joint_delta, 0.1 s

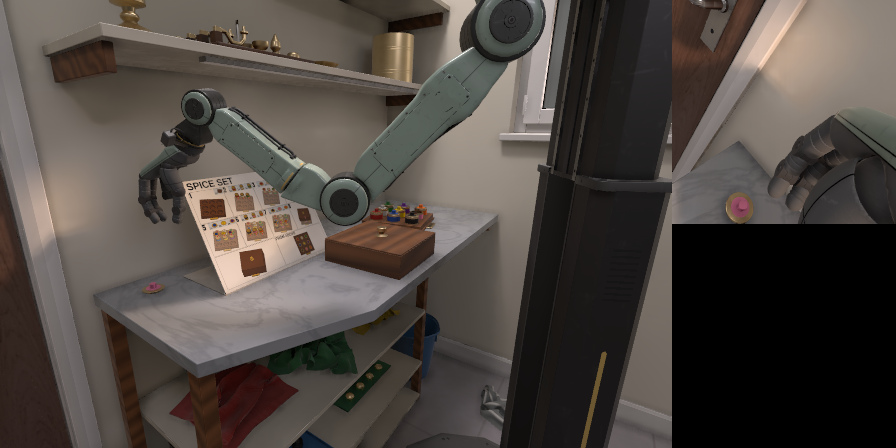R joints -2 36 93 -8 -94 10, 759 13 204, -2 0 -100, 98 -20 -2, 32, tips 20 31 149, 31 81 150, 8 82 150, -14 48 80. Torso joints 665. Base. Camera 260 738 402, 15 -95 -27, -99 -15 0

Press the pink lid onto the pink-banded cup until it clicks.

R504535385479584545501t500500500i500500500m500500500r500500499
